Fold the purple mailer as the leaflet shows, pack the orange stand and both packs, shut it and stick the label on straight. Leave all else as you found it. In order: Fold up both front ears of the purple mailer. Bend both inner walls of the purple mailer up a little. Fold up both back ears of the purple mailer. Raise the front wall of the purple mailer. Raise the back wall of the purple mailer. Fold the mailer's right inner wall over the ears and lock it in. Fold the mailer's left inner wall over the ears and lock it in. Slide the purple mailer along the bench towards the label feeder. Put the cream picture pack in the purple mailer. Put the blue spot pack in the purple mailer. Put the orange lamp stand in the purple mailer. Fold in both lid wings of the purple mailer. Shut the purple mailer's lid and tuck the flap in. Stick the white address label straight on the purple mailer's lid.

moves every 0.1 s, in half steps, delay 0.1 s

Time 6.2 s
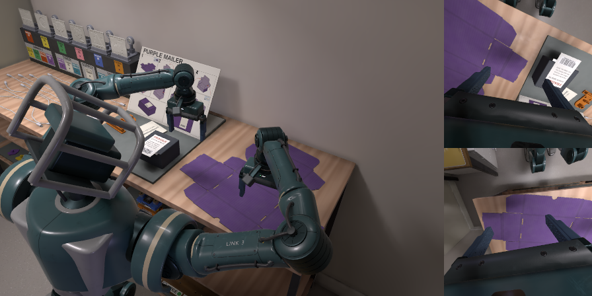C538 R534678420500600499409500542110e541625345 L475669488500600500409500541110e402627477

hold
R500494500 L500494500
R500480500e500482500 L500482500e500482500
R500466500e500466500 L500468500e500464500
R500464500e502460500 L500464500e498460502
R500474500e502470500 L500472500e500472502
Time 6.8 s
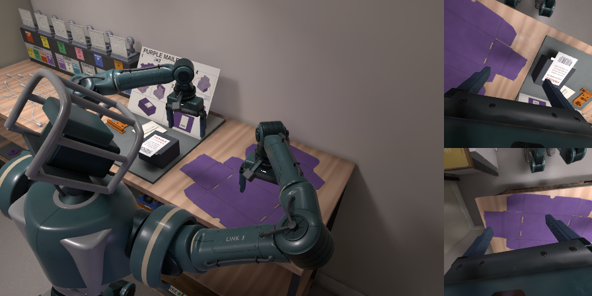C538 R534672420500600499409500542110e541619345 L475663488500600500409500541110e402621477

hold
hold
hold
hold
hold
hold
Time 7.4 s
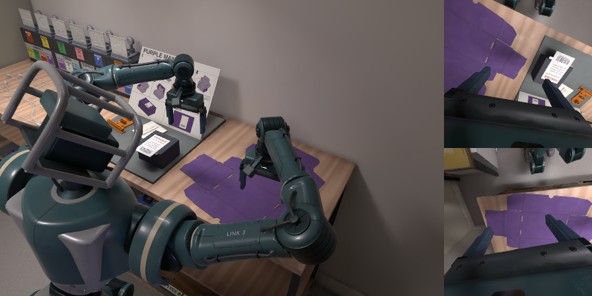C538 R534670420500600499409500542110e541617345 L475661488500600500409500541110e402619477

B500496496
B500490491
B499483485
B499477479
B499472474
B499468471
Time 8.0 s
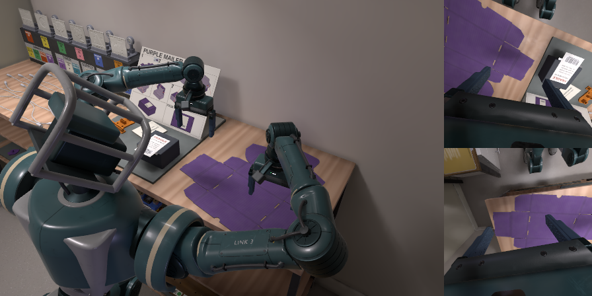C538 R542670410500600499412500547110e547617334 L487661482500600500411500546110e416619474

B498466469
B498465468
B498466469
B498468470
B498471473
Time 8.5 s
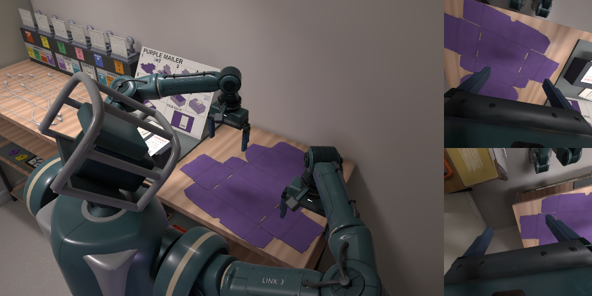C538 R561670387500600499418500557110e556617310 L514661464500600500417500556110e443619465

B499475477
B499480482
B500486487
B500493493
hold
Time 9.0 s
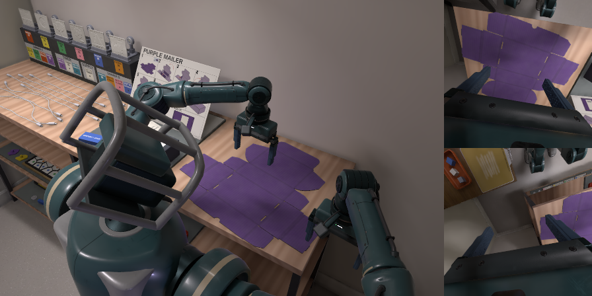C538 R571670372500600500422500562110e560617298 L530661452500600501421500561110e456619459

hold
hold
hold
hold
hold
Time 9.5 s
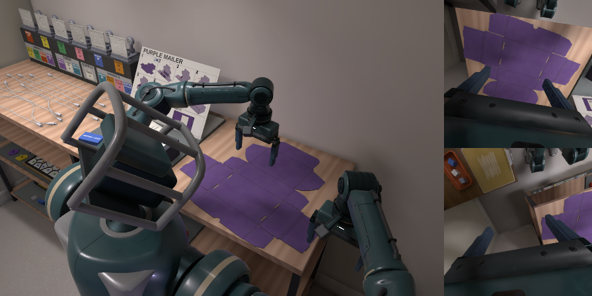C538 R571670372500600499422500562110e560617298 L530661452500600500421500562110e456619459

L502500502500502498500
L505502505501506496500
L508504509503512493500
L511506512504516491500
L513506514506520489500
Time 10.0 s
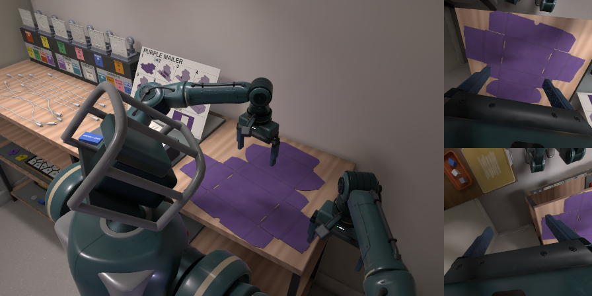C538 R571670372500600499422500562110e560617298 L531662454505600502426502567110e455620460

L516504517507524486500
L520504520509530484500
L523506524512534481500e482502514
L525504523516538478500
L526500525518542478500
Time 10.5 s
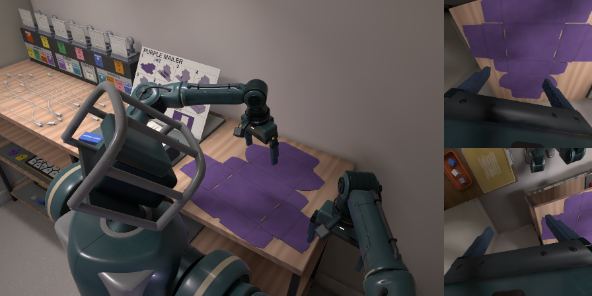C538 R571670372500600499422500562110e560617298 L537663459522597508449504586110e451621464

L529498525522546477500
L530496527525550474500
L531492524531556473500e469510520
L531486522535558472500e469508519
L530480518541560471500e468512521
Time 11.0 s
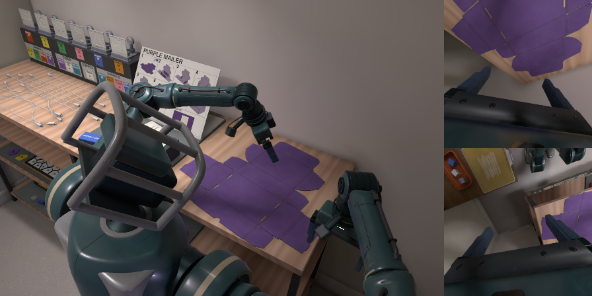C538 R571670372500600499422500562110e560617298 L545662466549586515494486599110e445625469

L528476515547562470500e466516523
L525470511553564471500e464516522
L523462503559564470500
L524448499568564464500
L528428498578562453500
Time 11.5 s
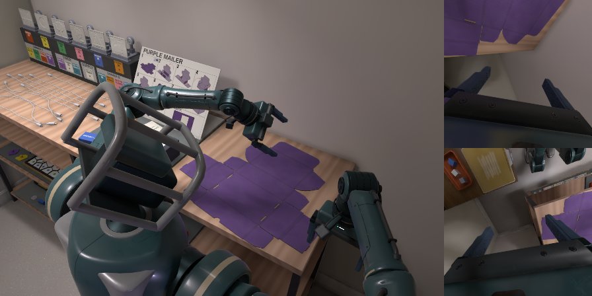C538 R571670372500600499422500562110e560617298 L552652468579559515535435568110e435629475

L530408496583554446500
L524398487582546442500
L511396473582544442500
L493406456587542446500
L478418441591542447500
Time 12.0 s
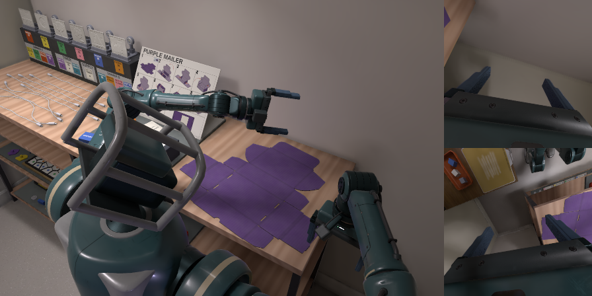C538 R571670372500600499422500562110e560617298 L556627462600505499505401487110e428635478

L465436428592540449500
L453458418594540450500
L442482414596540452500
L433506414597540456500
L428534419596540460500e477522507
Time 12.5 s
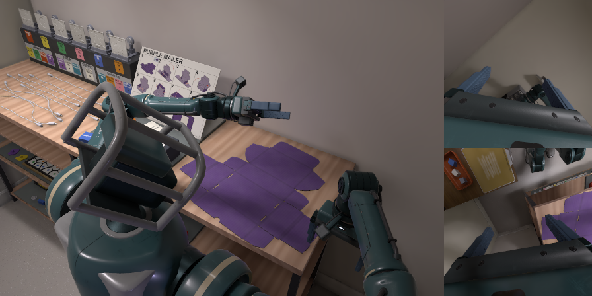C538 R571670372500600499422500562110e560617298 L544618443589482459456445429110e423640481

L426558427594540462500e477524507
L425578440593540467500e479526506
L426592456592540469500e478518504
L427606474589540476500e482520504
L429614492586540481500e478516502
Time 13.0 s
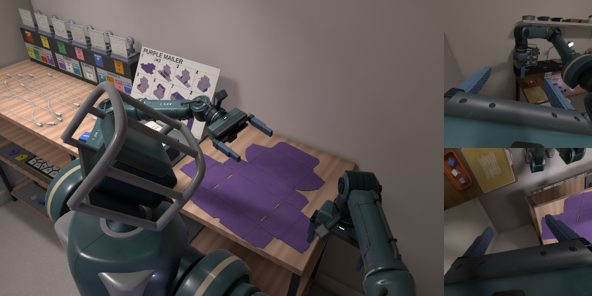C538 R571670372500600499422500562110e560617298 L522639427562515423424534445110e416647482

L431616510583538485500e480516502
L434612526578536490500e482516502
L437608541575534495500e484514501
L441600553569534498500e482508500
L443590561564532503500e482508500
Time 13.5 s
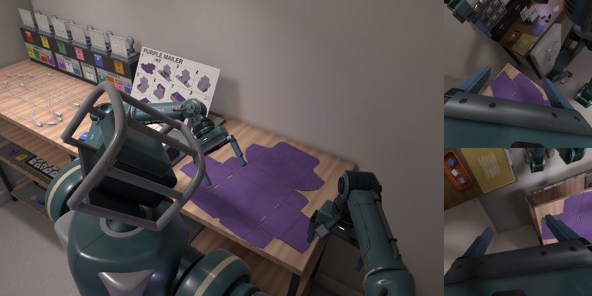C538 R571670372500600499422500562110e560617298 L505669435541563434420559507110e411651483

L444578566560528506500e488514500
L447566570555524509500e488512500
L449556572551522510500e484506499
L452546567545520511500e485506499
L457534562539516512500e494508499
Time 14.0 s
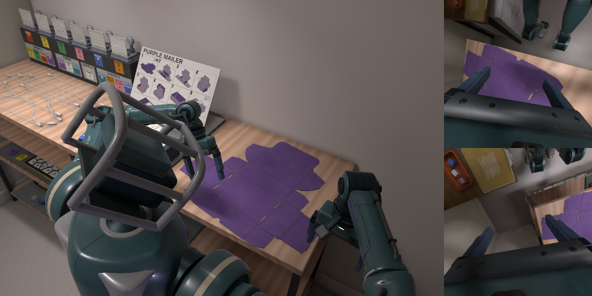C538 R571670372500600499422500562110e560617298 L491686453523591465423539551110e406653482

L461528559533512514500e494504499
L466520552529512512500e492504500
L470514543525510511500e492502500
L476510533520506508500e494502499
L481508526516504507500e494500499
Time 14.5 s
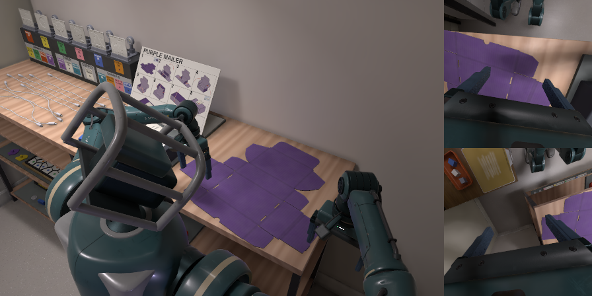C538 R571670372500600499422500562110e560617298 L482691466511599488426516565110e404655482

L486504519509504506500e498506500
L492502512505502503500e500504500
hold
hold
hold
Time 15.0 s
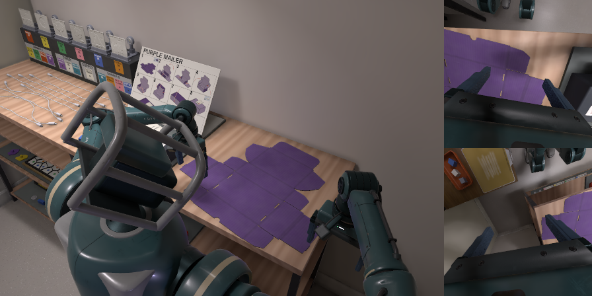C538 R571670372500600499422500562110e560617298 L480691468508599493426511567110e404655482

hold
R502500502
R505502505503498495500
R512502510506494491500
R519502514510492488500
R524502520513488485500e496502493
R529502525516486478500e496502491
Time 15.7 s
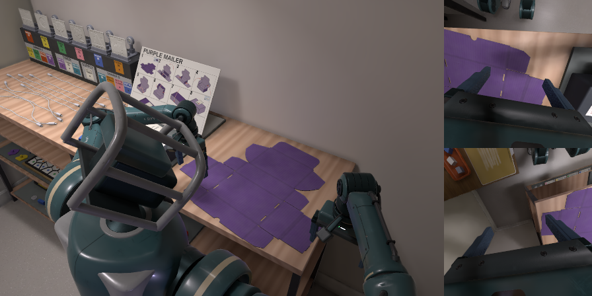C538 R575671375508599506418503558110e560618297 L480691468508599493426511567110e404655482

R535498532519482474500e496504489
R538494537522476469500e498510488
R541488543523472465500e497512486
R541480549525468460500e497512486
R537470554526464456500e499514484
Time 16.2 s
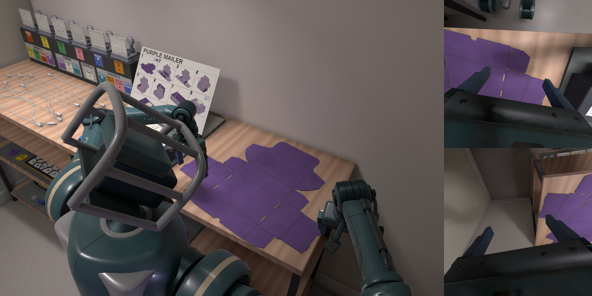C538 R585669385532590530410519540110e559620294 L480691468508599492426511567110e404655482

R532460557529458451500e498518480
R528450560528454447500e498520480
R520438559529452441500e500528480
R510428559530450437500e501536477
R499420555529448433500e504540479
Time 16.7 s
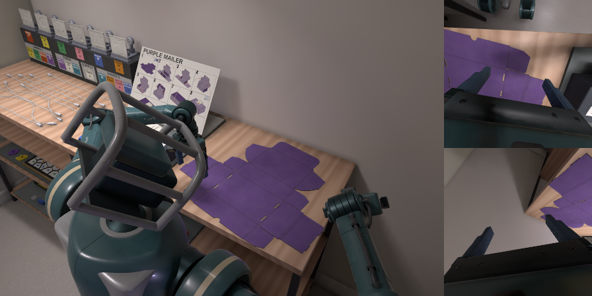C538 R591654401548555568419557512110e559626289 L480691468508599492426511567110e404655482

R488416549528448429500e506546480
R474414542529448423500e509552484
R458416535528450419500e514560487
R445422530530450414500
R435430523529452410500
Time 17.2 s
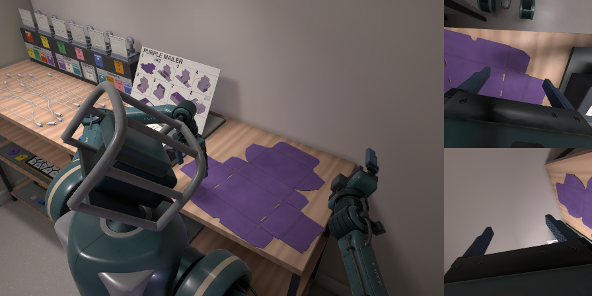C538 R583632412528503596474596504110e562640285 L480691468508599493426511567110e404655482

R426444517530456406500 L500500500
R413462514530458404500
R400482512529458402500
R390504510529458400500
R380526510530458398500e534554554
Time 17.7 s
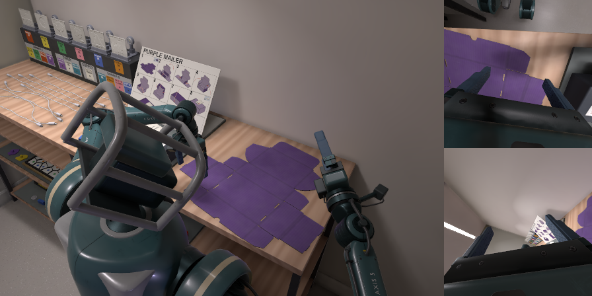C538 R559624416476474593551579535110e569659292 L480691468508599493426511567110e404655482

R377546507530456398500e531540561
R376564505530454398500e531530563
R386584501529454400500e528524570
R398598498527452401500e527516572
R413608495525450403500e523506575
